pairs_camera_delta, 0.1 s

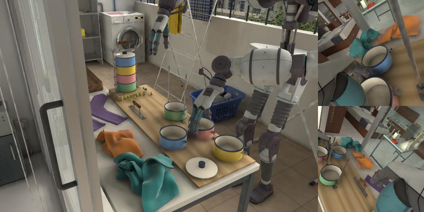R 5 -298 1340, -1 90 44, -49 38 -78, 119, tips 21 -14 152, 34 130 153, 9 130 154. L 182 75 1100, -1 89 45, 58 -36 73, 119, tips 22 14 152, 34 -130 154, 9 -130 154. Base. Camera 621, 1 -89 -45

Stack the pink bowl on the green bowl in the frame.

R: position x=+0 y=+0 z=+0 thumb thumb_x=+0 thumb_y=+0 thumb_z=+0 index index_x=+0 index_y=+0 index_z=+0 middle middle_x=+0 middle_y=+0 middle_z=+0 | L: position x=+0 y=+0 z=+0 thumb thumb_x=+0 thumb_y=-2 thumb_z=+1 index index_x=+0 index_y=+5 index_z=+1 middle middle_x=+0 middle_y=+3 middle_z=+0 | base forward=+0 left=+0 turn_left=+0.0
